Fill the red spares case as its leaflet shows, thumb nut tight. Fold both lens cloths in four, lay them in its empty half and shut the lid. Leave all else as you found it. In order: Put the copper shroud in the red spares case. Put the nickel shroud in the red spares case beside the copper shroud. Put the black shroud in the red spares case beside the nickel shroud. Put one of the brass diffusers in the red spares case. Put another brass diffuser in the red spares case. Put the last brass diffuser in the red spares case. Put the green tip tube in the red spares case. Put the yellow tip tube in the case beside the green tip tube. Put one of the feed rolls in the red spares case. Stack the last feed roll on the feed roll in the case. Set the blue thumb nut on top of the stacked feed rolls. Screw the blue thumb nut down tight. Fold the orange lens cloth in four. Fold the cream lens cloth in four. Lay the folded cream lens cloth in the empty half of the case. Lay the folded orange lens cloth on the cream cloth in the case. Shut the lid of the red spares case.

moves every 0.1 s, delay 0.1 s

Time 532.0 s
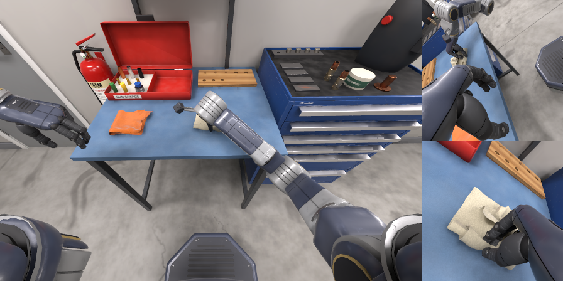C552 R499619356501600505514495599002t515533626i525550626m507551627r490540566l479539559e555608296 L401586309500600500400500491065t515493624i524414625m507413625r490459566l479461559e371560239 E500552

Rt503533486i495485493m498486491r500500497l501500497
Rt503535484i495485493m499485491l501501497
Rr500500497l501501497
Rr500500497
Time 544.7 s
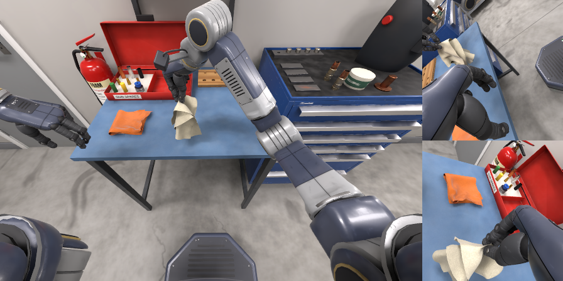C552 R472577347499600500426500568000t514537625i523547625m505548624r490543556l478542551e543581310 L401586308500600500400500491065t515493624i524414625m507413625r490459566l479461559e371560238 E500552

R491499492500516500500
R491500491500516500500
R491500491500516500500
R491499492500516500500
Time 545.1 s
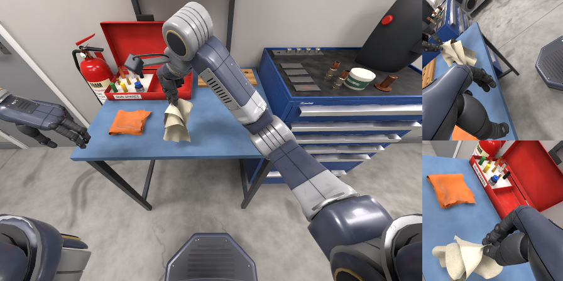C552 R467577344499600500447499585000t514537625i523547625m505548624r490543556l478542551e536580309 L401586308500600500400500491065t515493624i524414625m507413625r490459566l479461559e371560238 E500552

R491499492500515499500
R491500492500515499500e486493498
R491500492500516500500e485491498
R491499492500516500500
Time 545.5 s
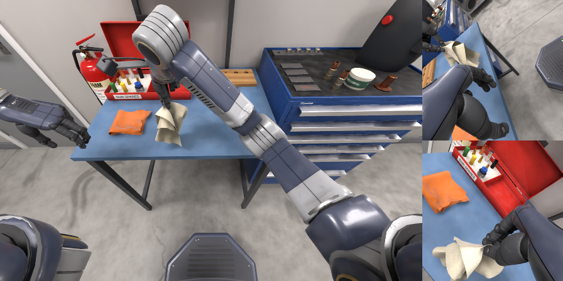C552 R463577341500600500468500595000t514537625i523547625m505548624r490543556l478542551e529577308 L401586308500600500400500491065t515493624i524414625m507413625r490459566l479461559e371560239 E500552

R490499491500516500500
R491499491500516500500
R492500492501515500500
R495502495501509500500
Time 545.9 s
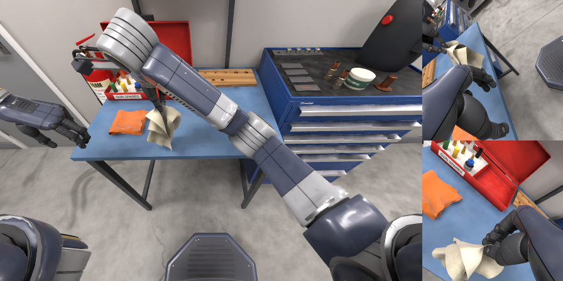C552 R459577338500600500489500599000t514537625i523547625m505548624r490543556l478542551e523574306 L401586308500600500400500491065t515493624i524414625m507413625r490459566l479461559e371560239 E500552

R499503498
R502504499
R502505500
R501506502
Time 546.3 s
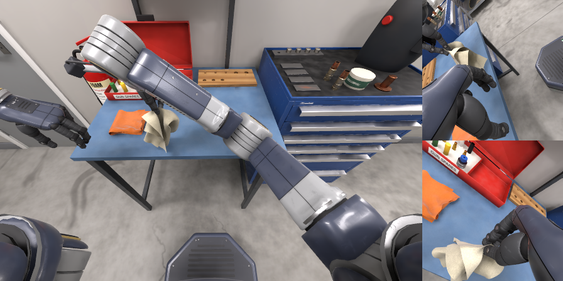C552 R457578337500600501497499600000t514537625i523547625m505548624r490543556l478542551e521574305 L401586308500600500400500491065t515493624i524414625m507413625r490459566l479461559e371560239 E500552

R500507505
R501508507
R501509507
R501509507
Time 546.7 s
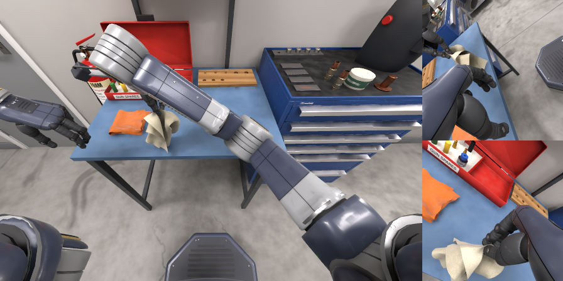C552 R457582339500600501497499600000t514537625i523547625m505548624r490543556l478542551e522576305 L401586308500600500400500491065t515493624i524414625m507413625r490459566l479461559e371560239 E500552

R501508507
R501508507
R501508507
R501509508
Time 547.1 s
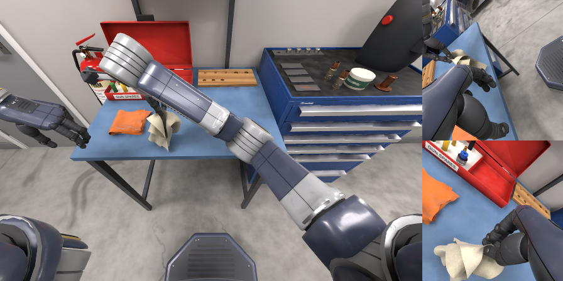C552 R457586343500600501497499600000t514537625i523547625m505548624r490543556l478542551e523578305 L401586308500600500400500491065t515493624i524414625m507413625r490459566l479461559e371560239 E500552

R501509509
R501509509
R500508508
R500508508
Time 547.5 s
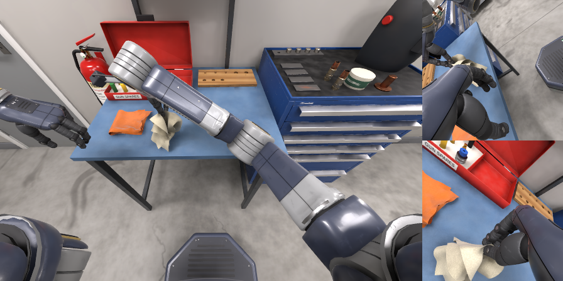C552 R457591347500600501497499600000t514537625i523547625m505548624r490543556l478542551e524580305 L401586308500600500400500491065t515493624i524414625m507413625r490459566l479461559e371560238 E500552

R501508509
R501509509
R501509509
R501508509
